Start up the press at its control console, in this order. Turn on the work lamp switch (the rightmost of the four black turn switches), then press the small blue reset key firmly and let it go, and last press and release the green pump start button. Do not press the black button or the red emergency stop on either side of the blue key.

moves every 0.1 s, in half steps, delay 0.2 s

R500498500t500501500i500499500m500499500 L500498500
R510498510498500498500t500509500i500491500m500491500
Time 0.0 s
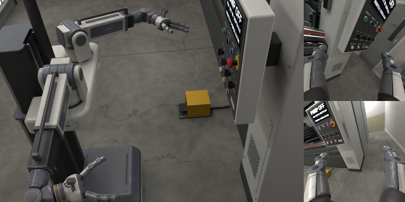C543 R439734407594507534532523408126t500425646i512574647m488574647e383726411 L515729632575507434441463429126t500575645i512426647m488426647e449721658

R527500523495500497500t500512500i500488500m500488500
R548500538493502497500t500511500i500489500m500489500
R566502548491502496500t500508499i500490499m500490499
R576502557489502494500t500507500i500489500m500489500
R583502559486502492500t500506500i500489500m500489500
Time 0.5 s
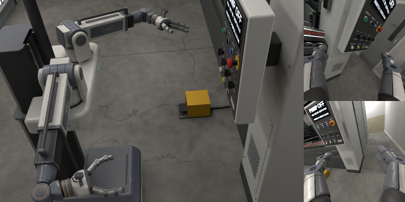C543 R447735413594507533531518407107t500437646i512561647m488561647e388726416 L515729632575507434441463429126t500575645i512426647m488426647e449721658

R585502561486502492500t500506500i500488500m500488500
R585502563488502492500t500507500i500489500m500489500
R585502563489502494500t500508500i500489500m500489500
R585502561487502494500t500508500i500488500m500488500
R585502561487502494500t500508500i500488500m500488500
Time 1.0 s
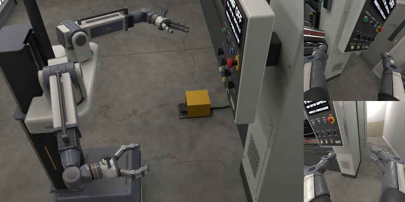C543 R469736429595504531531505405080t500447646i512545647m488545647e405728432 L515729632575507434441463429126t500575645i512426647m488426647e449721658

R585502561486502492500t500509500i500495500m500495500
R583502563486502492500t500509500i500495500m500495500
R584502565487502494500t500510500i500497500m500497500
R582502568487502494500t500500499i500498500m500498500
R580502568487502494500t500508499i500492499m500492499
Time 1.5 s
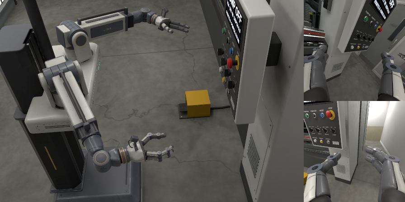C543 R493737446595502530530491405056t500460646i512533647m488533647e422729447 L515729632575507434441463429126t500575645i512426647m488426647e449721658

R578500568487504494500t500504500i500499500m500499500
R577498571487504494500
R574498575487504494500t500503500i500499500m500499500
R572496578487504496500i500501500m500501500
R570494578487506496500
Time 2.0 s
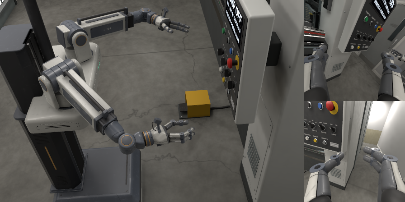C543 R514737464596501527527478406046t500467646i512530647m488530647e438730464 L515729632575507434441463429126t500575645i512426647m488426647e449721658

R566494581485506497500 L498498500
R563492584485506497500
R559488586485506497500
R556486589485508497500
R552484592485508499500
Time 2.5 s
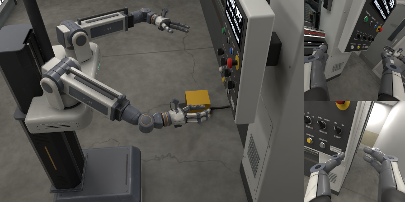C543 R533736486598501522521465409045t500468645i512530647m488530647e451729483 L515729632575507434441463429126t500575645i512426647m488426647e449721658

R544482589486508501500
R535482585486508501500
R524484571488506500500
R514486552492504502500
R506490531494502501500
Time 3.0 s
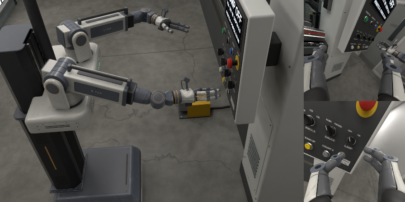C543 R545733509599503515514453413045t500468645i512530647m488530647e460726504 L515729633575507434441462429126t500575645i512426647m488426647e449721658

hold
hold
hold
hold
hold
R500496498
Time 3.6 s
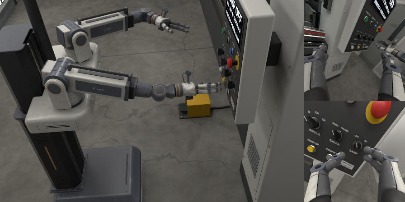C543 R546731515599504513513450414045t500468645i512530647m488530647e462724511 L515729633575507434441462429126t500575645i512426647m488426647e449721658

R500494498
hold
L498498500
R498498500
R500498500t500505500i500495500m500495500
R506498501500502500500
R516498499500504498500i500495500m500495500
R526496499502504498500t500505500i500495500m500495500
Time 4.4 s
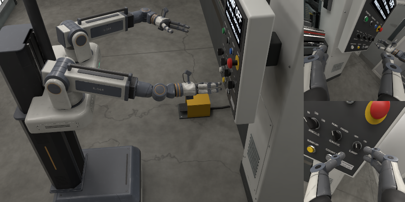C543 R547731515599504513513450414043t500469645i512530647m488530647e462723511 L515729633575507434441462429126t500575645i512426647m488426647e449721658

R530498498502504498500i500495500m500495500
R531498500500506498500t500504500i500495500m500495500
R529498501500506498500t500505500i500495500m500495500
R522496500500504498500i500495500m500495500
R518496499500502498500t500504500i500495500m500495500
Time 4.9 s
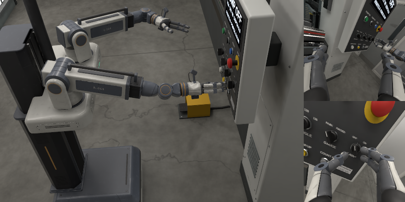C543 R554731515600503509509450414028t500476645i512522647m488522647e469725513 L515729633575507434441462429126t500575645i512426647m488426647e449721658

R512496500500502498500t500504500i500495500m500495500
R508498500t500504500i500495500m500495500
R506498499t500504500i500495500m500495500
R504498499t500504500i500495500m500495500
Rt500504500i500495500m500495500
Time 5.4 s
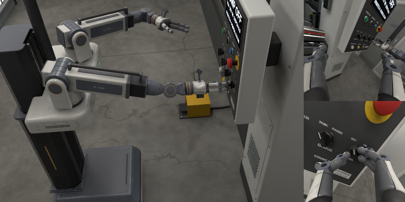C543 R559731515600501507506450414015t500482645i512515647m488515647e473725514 L515729633575507434441462429126t500575645i512426647m488426647e449721658

R500498500502502500500t500504500i500494500m500497500
R500498500504502499500t500505500i500500499m500500499
R500498500512500500500t500504498i500496498m500496498
R500498500535500501500t500509495i500492496m500491496
R500498500562500504500t500514492i500487494m500485494
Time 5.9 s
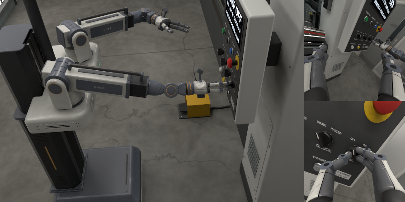C543 R559731515600501506505451413007t500487646i512511647m488511647e474725514 L515729633575507434441462429126t500575645i512426647m488426647e449721658

R498498500587500506500i500488495
R498498500599500505500m500485494
R498498500601502505500
R498496500595502506500
R498496502576500504500
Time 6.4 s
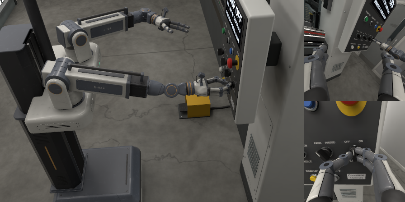C543 R560731515600501506506510401005t500488644i512509646m488511647e474725514 L515729633575507434441462429126t500575645i512426647m488426647e449721658

R496496503551500502500
R496496503527500501500
hold
hold
R494496501t500510496i500493497m500488495
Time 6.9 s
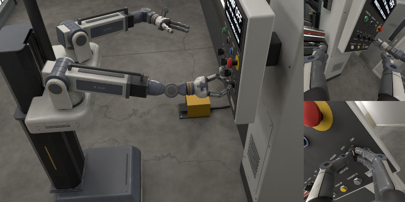C543 R560731514600501506504564423005t500488644i512508646m488512647e474725514 L515729633575507434441462429126t500575645i512426647m488426647e449721658

R488496502t500503499i500498499m500496499
R478496502t500499500i500501500m500501500
R465496501500498498500t500498500i500502500m500502500
R461494499497490496500t500497499i500503499m500503499
R467494498495482493500t500493500i500508500m500506499
R472490501491474496500i500509500m500506499
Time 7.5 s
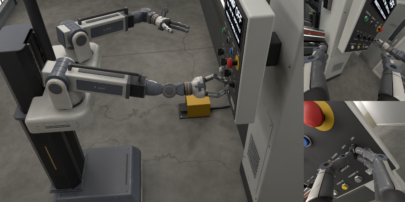C543 R556731515600501506504564424007t500487645i512510646m488514648e471725514 L515729633575507434441462429126t500575645i512426647m488426647e449721658

R475482507490468502500t500495501
R482474512490468510500i500504501m500502500
R489468516487470517500
R498462521484476521500
R503458524483482526500
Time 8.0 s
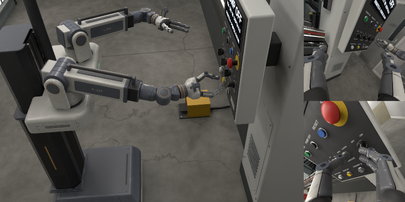C543 R549727517596502529522559422022t500480645i512519646m488520646e467722505 L515729633575507434441462429126t500575645i512426647m488426647e449721658

R508454531481488528500t500499500
R510452539481494528500
R511454547479500528500
R511456549479504528500
R512454551479508527500
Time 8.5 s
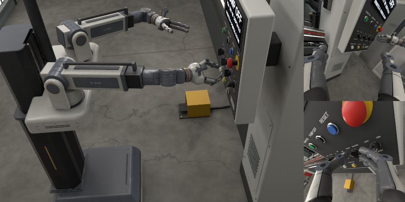C543 R550717525587530540521551417024t500479645i512520647m488520647e473701505 L515729633575507434441462429126t500575645i512426647m488426647e449721658

R513456548478512525500
R515458544479514520500
R515460536481514516500
R515466526484512511500
R513474516489510508500
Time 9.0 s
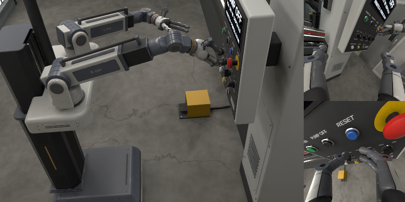C543 R554707537579556525503537407024t500479645i512520647m488520647e481679523 L515729633575507434441462429126t500575645i512426647m488426647e449721658

R505484507494506503500
R500492502
hold
hold
R500498498
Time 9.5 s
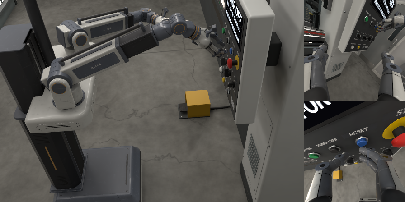C543 R556702541577562514494528404024t500479645i512520647m488520647e486671531 L515729633575507434441462429126t500575645i512426647m488426647e449721658

R506498497
R509498496
R510498498
R508496498
R510496498
R512496500i500501500
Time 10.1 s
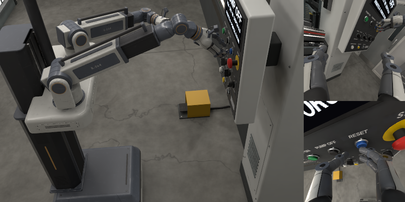C543 R558702540577562514494528404024t500479645i512520647m488520647e488672531 L515729633575507434441462429126t500575645i512426647m488426647e449721658

R512498500
R516496501
R502500500500500500500
R500498500
hold
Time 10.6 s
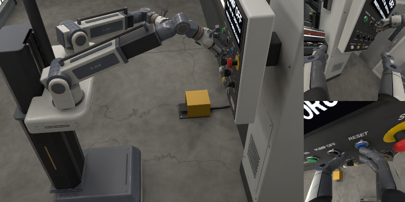C543 R560702540577563514493529404024t500479645i512520645m488520647e490671531 L514729633575507434441463429126t500575645i512426647m488426647e449721658

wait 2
Ri500501501
hold
R493496503498498498500
R475496509496498499500i500502501
R465498529494498501500i500501501
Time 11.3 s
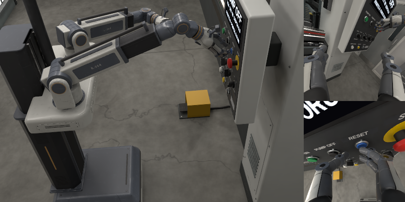C543 R559702540577563513493529404024t500479645i512520646m488520647e489671531 L515729633575507434441462429126t500575645i512426647m488426647e449721658

R462498554494496503500i500499500
R466498578494496503500
R477498590492498502500
R488498596492498502500
R496500596494498503500
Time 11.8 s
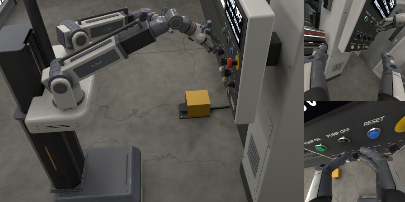C543 R552702551576564512495524403025t500479645i512521647m488520647e482671540 L515729633575507434441462429126t500575645i512426647m488426647e449721658

R505500591494498503500
R512498581494496501500
R516498564494496501500
R520498543494498503500
R516498521496498501500
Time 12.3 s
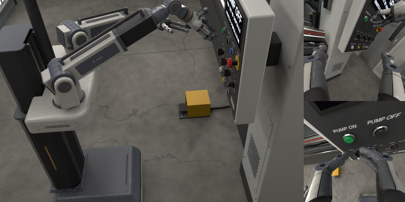C543 R552702576574566509497517402024t500479645i512520647m488520647e484670562 L515729633575507434441462429126t500575645i512426647m488426647e449721658

hold
R498496498500500500500
hold
hold
R502498498
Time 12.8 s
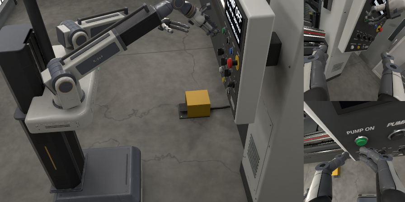C543 R555702582573567508498514401024t500479645i512520647m488520647e488669568 L515729633575507434441462429126t500575645i512426647m488426647e449721658

R506496497
R510496498
R510494498
R510496498
R508496498
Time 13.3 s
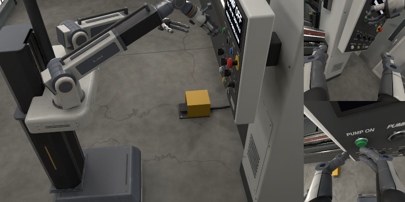C543 R557702582573567508498514401024t500479645i512520647m488520647e490669568 L515729633575507434441462429126t500575645i512426647m488426647e449721658

R510498498
R512498498
R514498499
R500498498500500500500
hold
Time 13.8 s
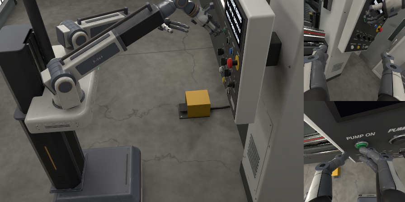C543 R558702582573568508497514401024t500479645i512520646m488520647e492668569 L515729633575507434441463429126t500575645i512426647m488426647e449721658

hold
R502498500
hold
hold
R490498500500498498500i500501500
R477498498
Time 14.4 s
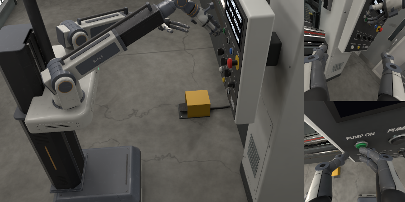C543 R558702582573568508497514401024t500479645i512519646m488520647e492668569 L515729633575507434441462429126t500575645i512426647m488426647e449721658

R467498498
R465498499
R475496499
hold
hold
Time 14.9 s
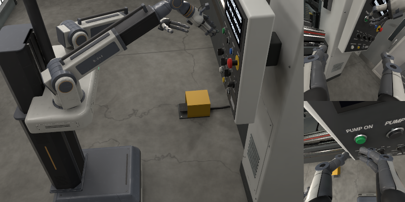C543 R553702581574567508498514401024t500479645i512520646m488520647e486669568 L515729633575507434441462429126t500575645i512426647m488426647e449721658

hold
R484498499t500491500i500509500m500509500
R467498498t500483500i500517500m500517500
R449498498t500476500i500524500m500525500
R436498496t500473500i500527500m500527500
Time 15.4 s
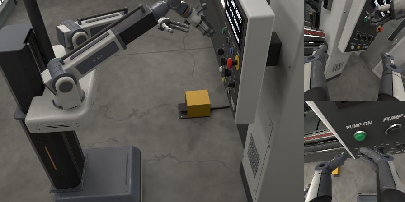C543 R550702582574567508498514401032t500475645i512524647m488524647e484669568 L515729633575507434441462429126t500575645i512426647m488426647e449721658

R430498497t500473500i500528500m500529500
R432496497t500472500i500526500m500524500
R447496498t500477499i500519500m500518500
R465498497i500512500m500512500
R484498499t500495500i500508499m500509499
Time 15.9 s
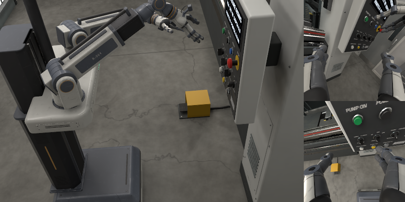C543 R533702581574567508498514401111t500434646i512563647m488563648e469670566 L515729633575507434441462429126t500575645i512426647m488426647e449721658

Rt500498500
Rt500500501
Ri500501500
hold
hold
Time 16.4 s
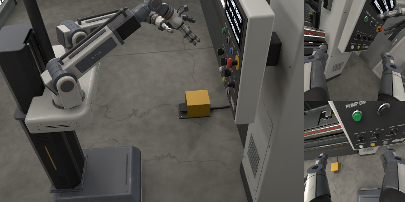C543 R530702581574567508498514401126t500424646i512574646m488574647e465670566 L515729633575507434441462429126t500575645i512426647m488426647e449721658

Rt500500499
hold
hold
hold
hold
hold
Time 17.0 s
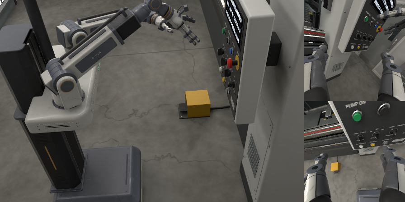C543 R530702581574567508498514401126t500425645i512574647m488574647e465670566 L515729633575507434441462429126t500575645i512426647m488426647e449721658

hold
hold
hold
hold
hold
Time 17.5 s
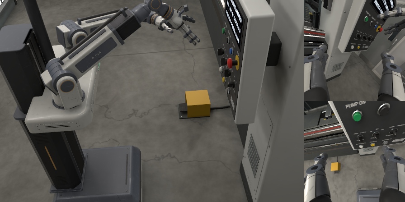C543 R530702581574567508498514401126t500425645i512574647m488574647e465670566 L515729633575507434441462429126t500575645i512426647m488426647e449721658

hold
hold
hold
hold
hold
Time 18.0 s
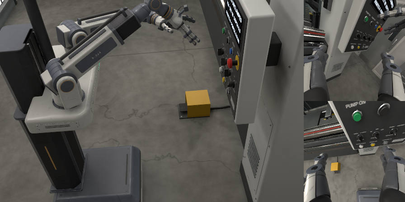C543 R530702581574567508498514401126t500425645i512574647m488574647e465670566 L515729633575507434441462429126t500575645i512426647m488426647e449721658

done
